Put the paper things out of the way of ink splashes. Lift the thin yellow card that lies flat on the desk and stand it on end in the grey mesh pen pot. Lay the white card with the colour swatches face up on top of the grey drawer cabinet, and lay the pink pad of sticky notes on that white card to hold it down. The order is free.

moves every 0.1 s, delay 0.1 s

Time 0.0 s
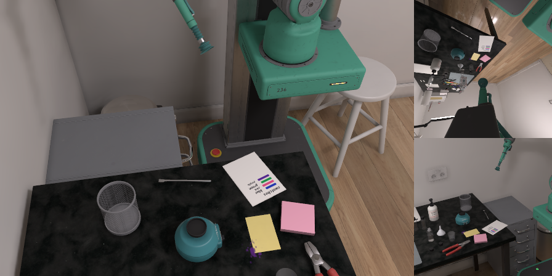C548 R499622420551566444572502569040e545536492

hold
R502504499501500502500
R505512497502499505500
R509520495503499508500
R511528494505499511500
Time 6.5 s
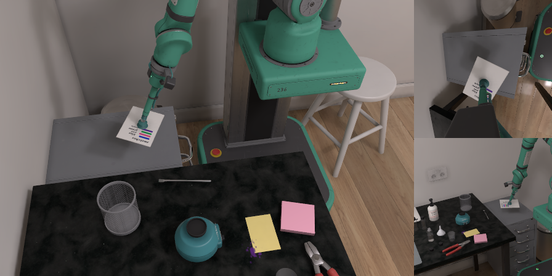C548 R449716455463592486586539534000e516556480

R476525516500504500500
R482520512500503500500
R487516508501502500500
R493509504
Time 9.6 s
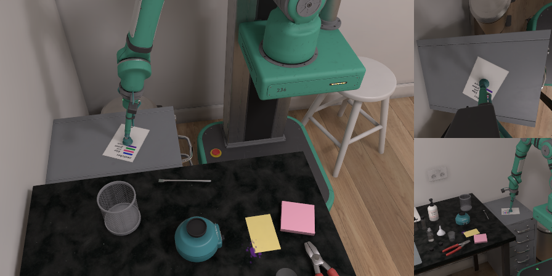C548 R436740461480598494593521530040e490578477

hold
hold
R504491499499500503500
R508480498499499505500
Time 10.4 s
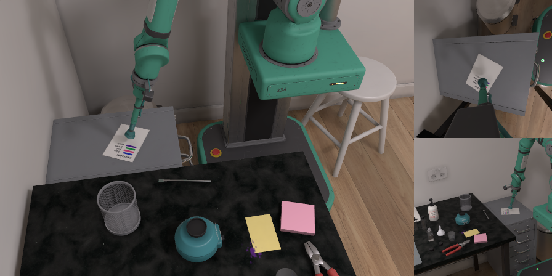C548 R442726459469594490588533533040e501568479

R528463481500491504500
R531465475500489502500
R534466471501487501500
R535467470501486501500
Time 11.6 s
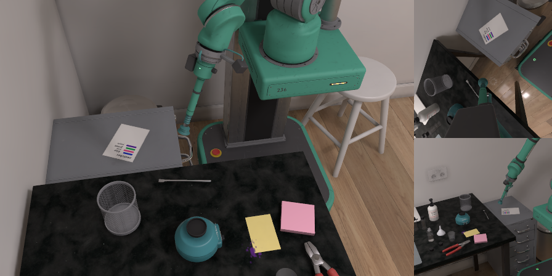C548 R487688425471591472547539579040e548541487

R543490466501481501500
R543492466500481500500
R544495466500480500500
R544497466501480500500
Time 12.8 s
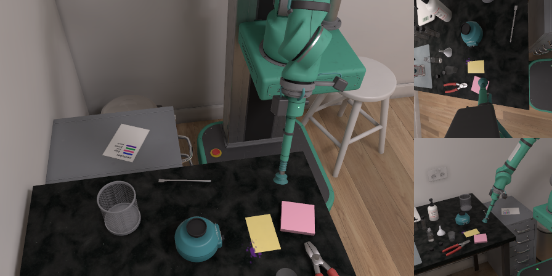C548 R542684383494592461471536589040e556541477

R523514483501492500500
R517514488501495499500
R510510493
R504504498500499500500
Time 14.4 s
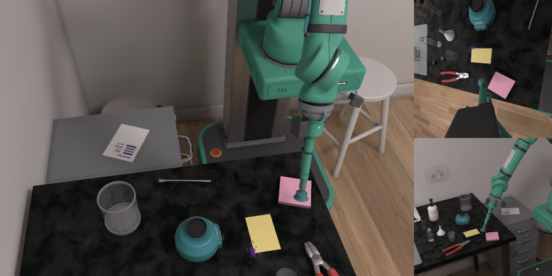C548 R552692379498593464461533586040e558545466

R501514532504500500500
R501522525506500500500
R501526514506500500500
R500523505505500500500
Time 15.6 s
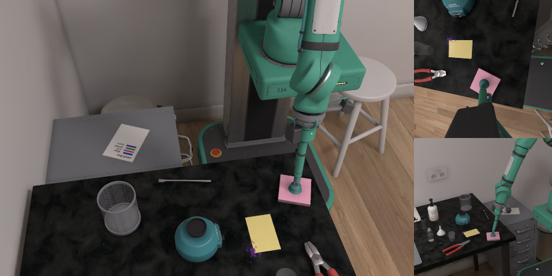C548 R553705391499597474461523589040e557549460

hold
hold
hold
hold
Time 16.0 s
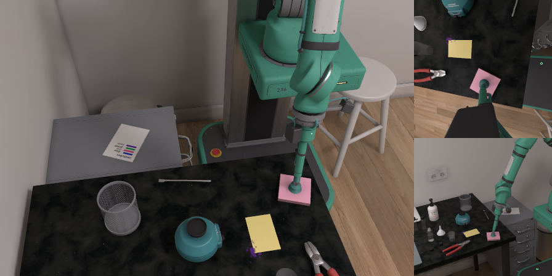C548 R553705391499597475461523589000e557549460

R498491501497501500500
R496480502495501500500
R491469505493503501500
R485465508493505501500
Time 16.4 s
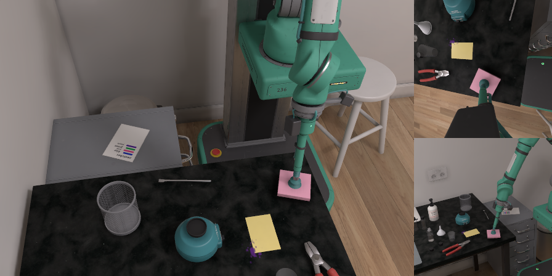C548 R552700392498596471462527589000e557547465

R474467514494509500500
R463473520495512500500
R456484524496515501500
R452493526498517501500
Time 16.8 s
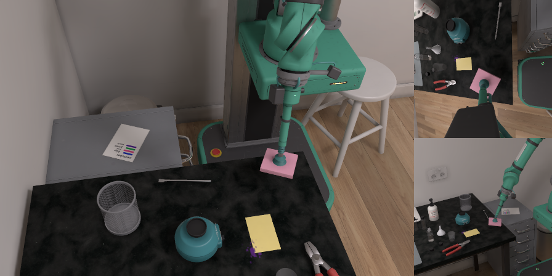C548 R539687399494593463476535591000e557541484

R450498526500518500500
R449499527500518500500
R449499527499519501500
R450500528499519501500
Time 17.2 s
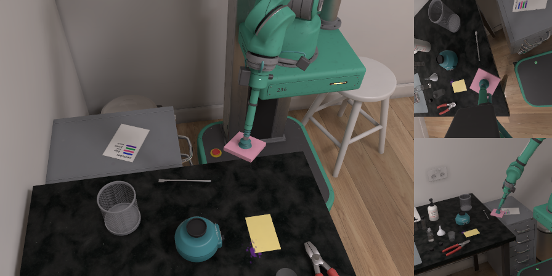C548 R519685411485592464500536593000e557540491

R450503529500519501500
R449505529500519501500
R450508529500518501500
R451511530500518502500
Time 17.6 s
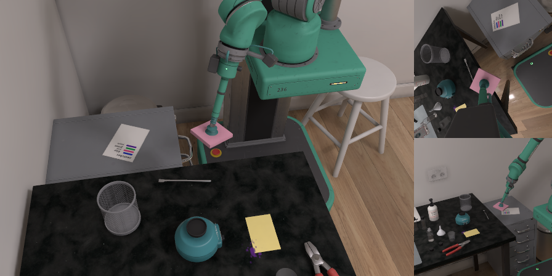C548 R499686422477592469526537589000e555540492

R451514530499518502500
R452517530499517501500
R453520530499516501500
R455523530499515501500e463509486
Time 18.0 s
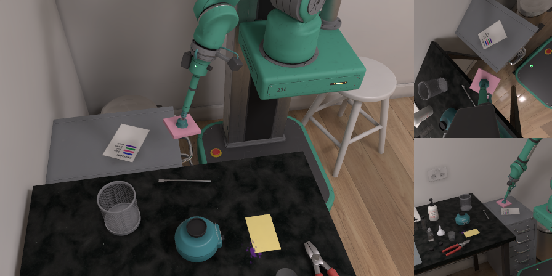C548 R479693434470592475548537579000e547542487

R457525530500514501500e459511486
R458527530500513501500e458515489
R459529530499513502500e460519493
R460530529499513502500e460522496
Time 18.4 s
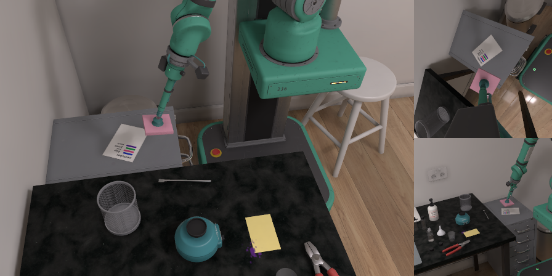C548 R462703446465592482563537568000e531547482

R462531528499511501500
R463530526500510500500
R469528522500508500500
R475525518500507500500
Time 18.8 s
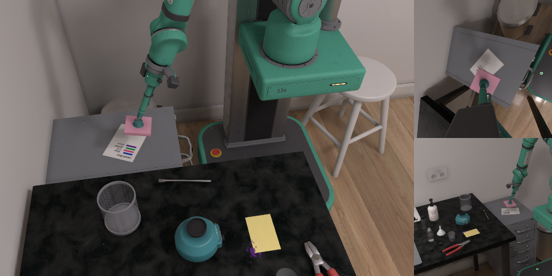C548 R446716457464592487574537556000e514557481

R481521513500505500500
R485516509500503500500
R492509505500501500500
R497503502
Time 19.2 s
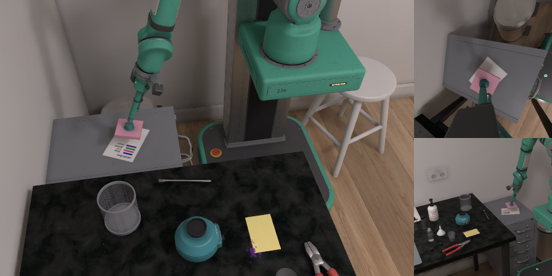C548 R438724462464593489578536552000e504565481

R499500500500500501500
hold
hold
R500500500
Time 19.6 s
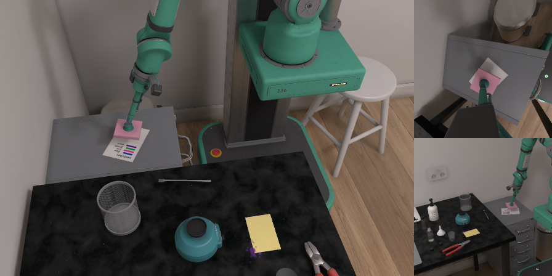C548 R438725462464593489578536552000e503566481

hold
R499504500501500500500
R496512499501500496500
R493520499502500493500
R492524499503500492500
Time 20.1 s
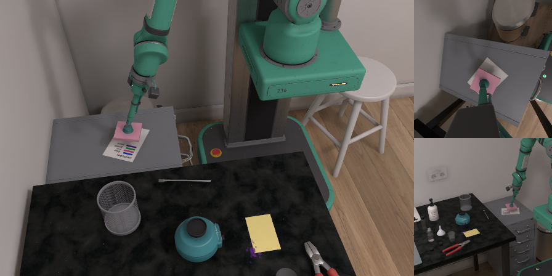C548 R437728462468594491579532552000e501568481

R493523499502500493500
R494518499502500494500
R496510499501500497500
R499504499
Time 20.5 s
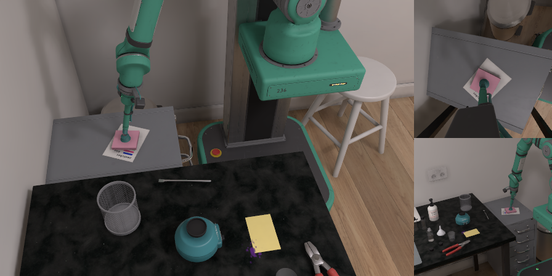C548 R434737462479598494582521553000e492576478

hold
hold
R501502499500500498530
hold
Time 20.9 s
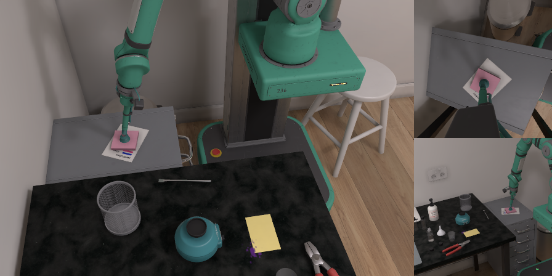C548 R434737462479598495582521553000e491577478

hold
hold
R501501500
hold
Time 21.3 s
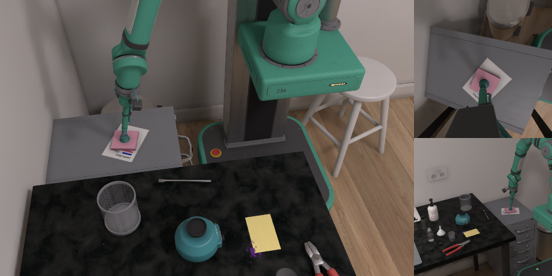C548 R434738462481598495583519553040e491577478

hold
hold
R504491499499500503500
R508481498498500506500
R512471496497499508500
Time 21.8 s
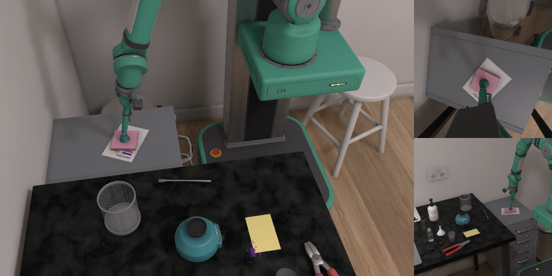C548 R434736462479598494582521553040e492576478

R514464493497499508500
R517462489497499507500
R519465486497498506500
R520466481498497505500
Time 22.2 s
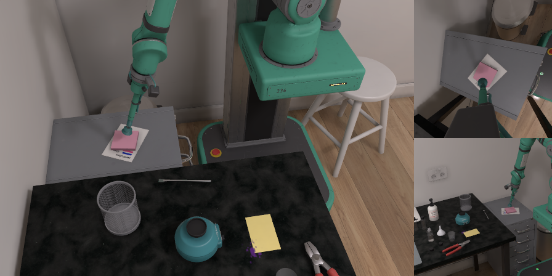C548 R440722459468594489578533553040e505564480

R523464474498495503500
R525464468498494501500
R527465466498494500500
R528467464498494499500
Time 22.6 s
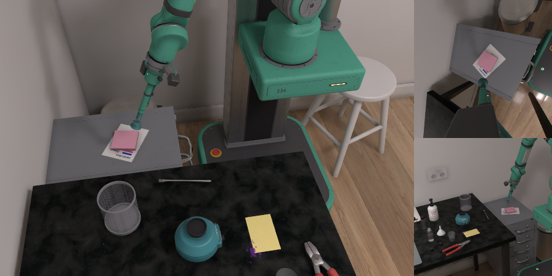C548 R450707449463592484573539557040e521553480

R529469462499493499500
R531472462499492499500
R533476461498492499500
R535480460498491499500
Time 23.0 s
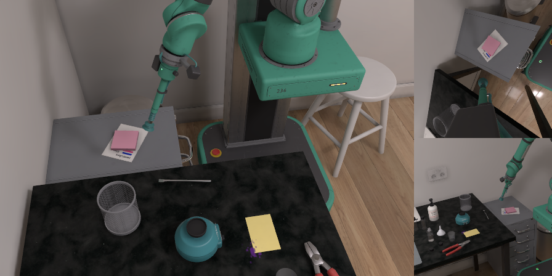C548 R462694434466591478567540563040e535546482

R535483459498491498500
R536487459498491498500
R537490459498491498500
R538492460498491498500
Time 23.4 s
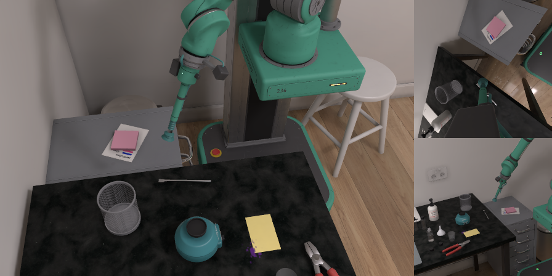C548 R477686417470591472558541570040e544543482

R538495460498491497500
R538498460498491497500
R538499459499491497500
R538499460499491497500
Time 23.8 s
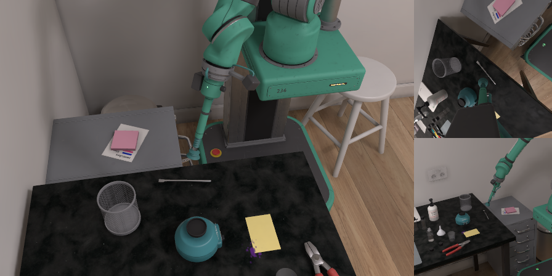C548 R493684400476591467550541576040e547543479

R538499460498492497500
R538500460499492497500
R538500460499493497500
R537502461500493497500
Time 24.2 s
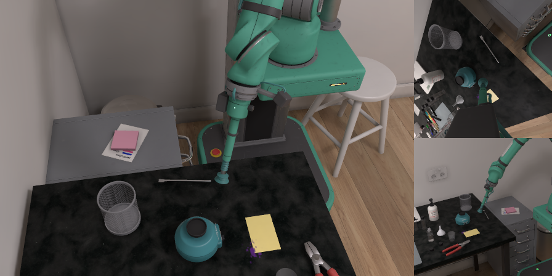C548 R509684383484592464542540582040e548544471

R535505463501494497500
R532509467503495497500
R527512472504496497500
R521514478505497497500
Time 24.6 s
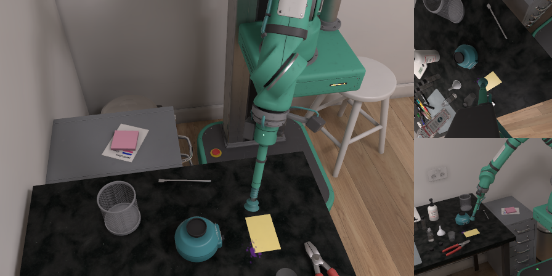C548 R525687367490593466536536586040e550548460

R515514485505498497500
R509511491504499498500
hold
R501500500
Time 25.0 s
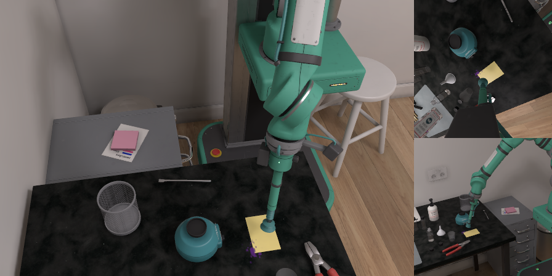C548 R532693359494596473534527590040e550553449

hold
hold
R499504500503500499500
R499509499507500498500
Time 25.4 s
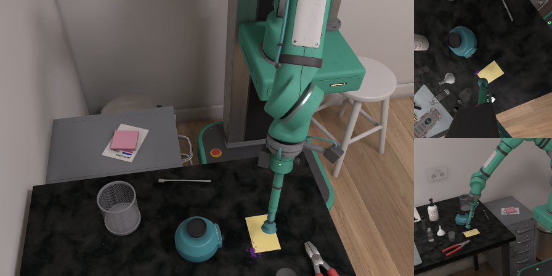C548 R532693359494596473534527590040e550553449

R499514498511500498500
R499516498512500498500
R500518498512500497500
R500518498511500497500
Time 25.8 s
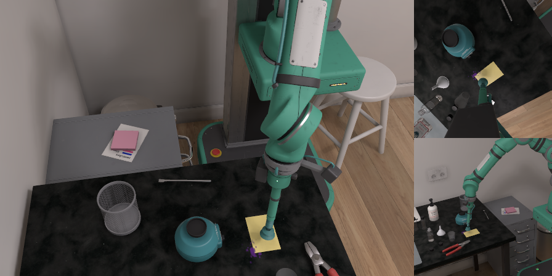C548 R532699358497599487535513593040e548559439

R499517499508500498500
R499514500504500499500
R500508501
hold
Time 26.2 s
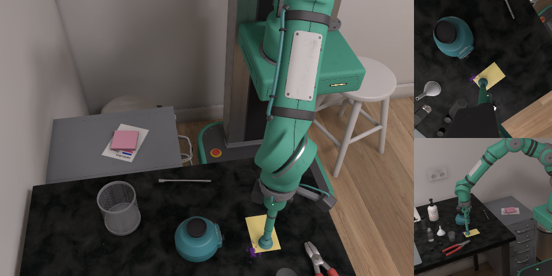C548 R532706358500600500535500594040e546567430

hold
R500500501500500500460
hold
hold
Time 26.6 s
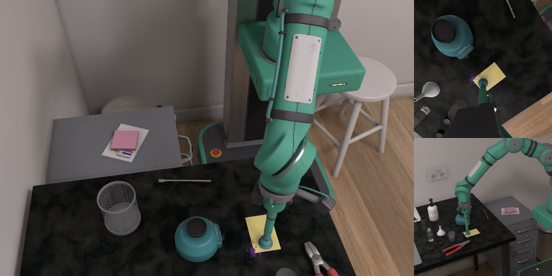C548 R532707358500600500535500594040e546567429

hold
hold
hold
hold
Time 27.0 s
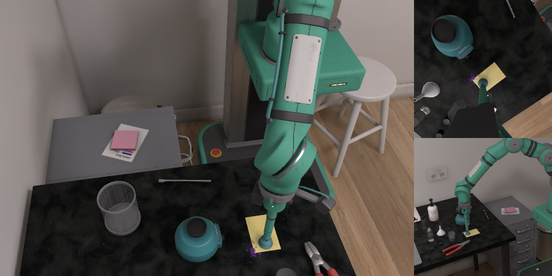C548 R532707358500600500535500594000e546567429

hold
R499490501
R497480502498501500500
R495469502496501499500
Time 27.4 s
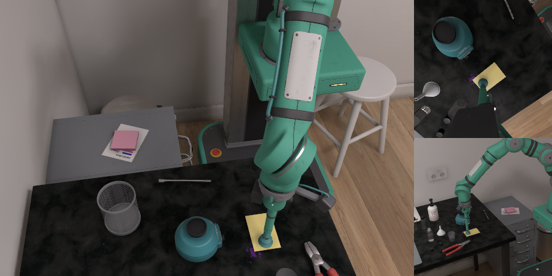C548 R531705358500600499535501594000e546567430

R493463504496501498500
R490456506495501498500
R487453508494501498500
R482451510493502498500
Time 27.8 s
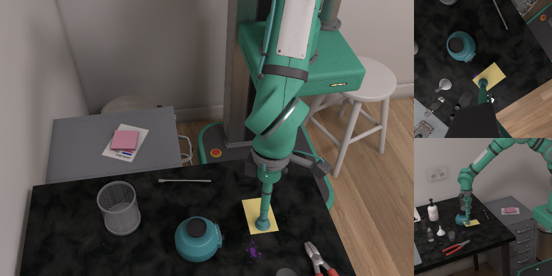C548 R528688360503600491537507593000e545557441

R478454511492503498500
R474458514491504498500
R470462517490505498500
R465467519489506499500
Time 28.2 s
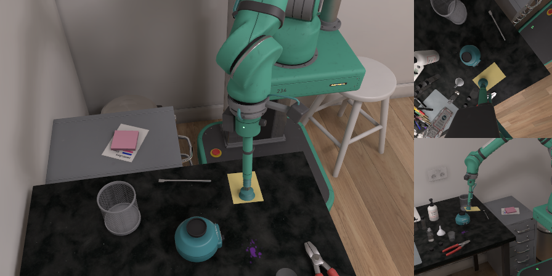C548 R517669365505597477542519589000e544547458

R462473521488507499500
R459479523488508500500
R456485524488508501500
R455490524488509501500
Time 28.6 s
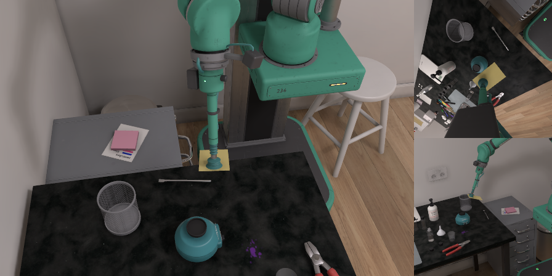C548 R500658375503591459552534579000e545541474

R455494524487509502500
R455495524487509503500
R455496524488509503500
R457497523489509504500
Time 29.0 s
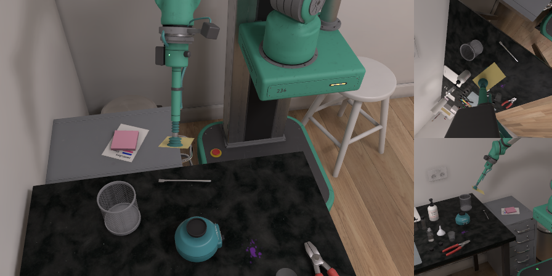C548 R480655386495581442560549563000e545541484

R460497521490508504500
R466497518491507504500
R471498515492506504500
R478499512494505503500
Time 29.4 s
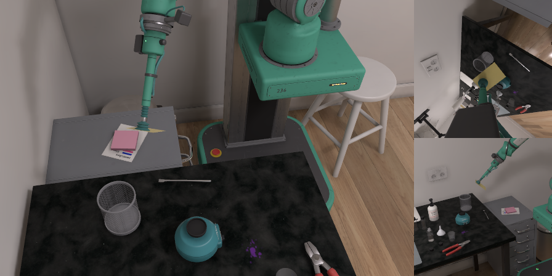C548 R464654395484571431564560548000e543544488

R484499508496504502500
R491499504
hold
hold
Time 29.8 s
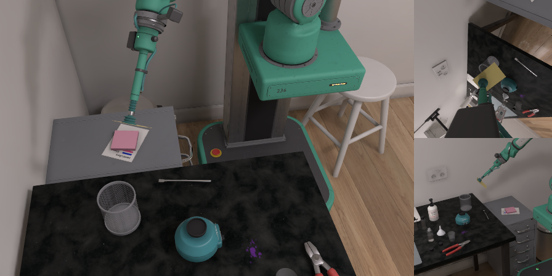C548 R458653398479567428564564542000e542546489

hold
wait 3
R501500498
hold
hold
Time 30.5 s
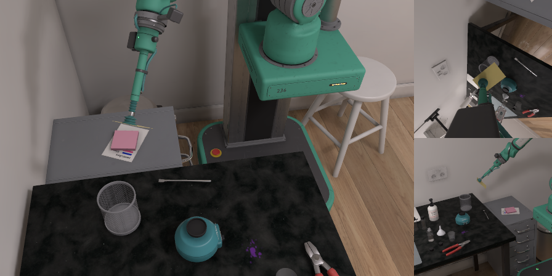C548 R458654397480567429564564542000e543546489

hold
R497500491497500501500
R494500481494500502500
R492500471490500504500
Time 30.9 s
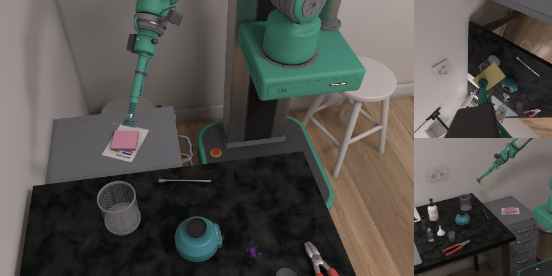C548 R457654395479565427564566540000e542547488

R490499464487500505500
R488499457485500505500
R486501454484500505500
R488510458485500505500
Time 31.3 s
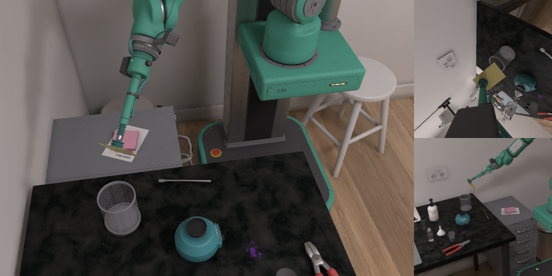C548 R453654378476549416559576527000e536554483

R490518467487500504500
R494524480491501502500
R498526492496501501500
R501524500
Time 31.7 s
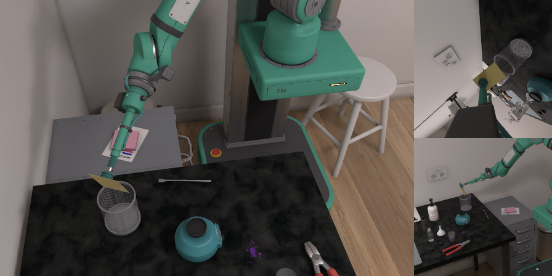C548 R449663366474535410556581515000e526568475

R501523503
R501523504
R501523503
R501522502
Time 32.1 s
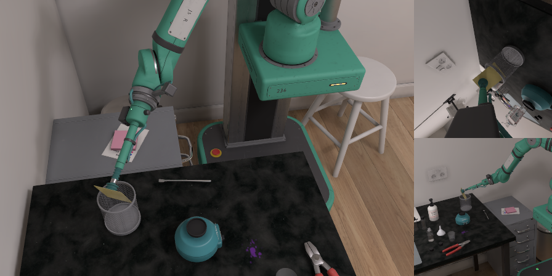C548 R450673368474534410556582515000e523574473

R501521502
R501518501
R501513501
R501506500
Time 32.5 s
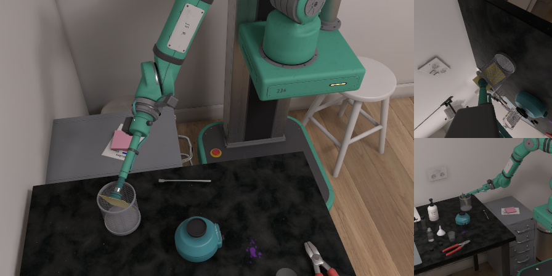C548 R450682368474534410556582515000e519579471

R500501500
Re507509505
Re507509505
hold
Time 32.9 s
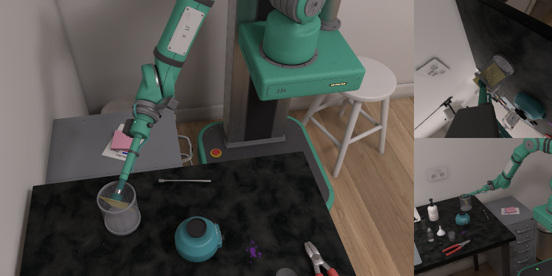C548 R450683369474534410556582515000e519581471

hold
hold
hold
R500499499500500500530
hold
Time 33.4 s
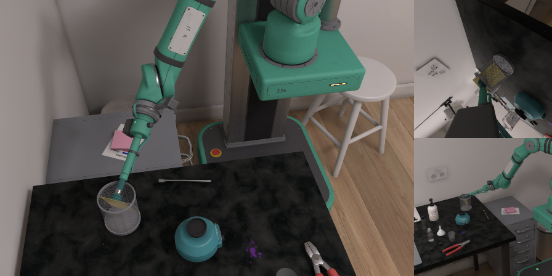C548 R450683369474534410556582515000e520582471

hold
R500500500
hold
hold
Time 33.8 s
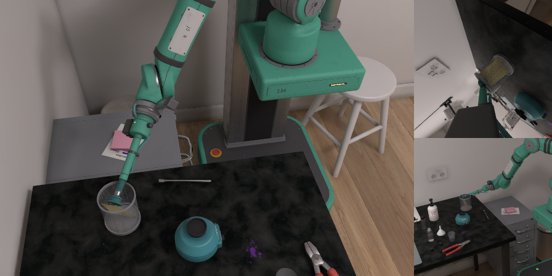C548 R450683368474534410556582515040e520582471

R501494501
R501484501
R501473503
R502465506501500500500
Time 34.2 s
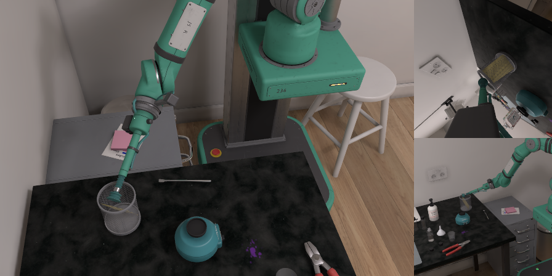C548 R450678369474534410556582515040e521580472

R504460513504500499500
R507459523509499497500
R510463531513499496500
R511470534515500496500
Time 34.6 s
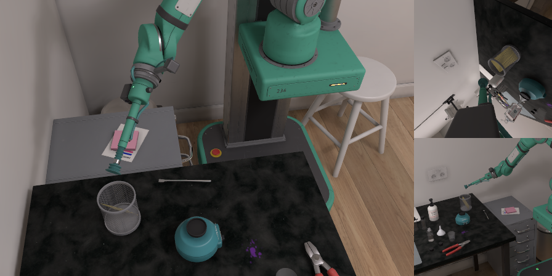C548 R452661376475542413558579522040e530566479

R510475533515500496500
R508479529514499496500
R507483525512499496500
R506487520510500496500
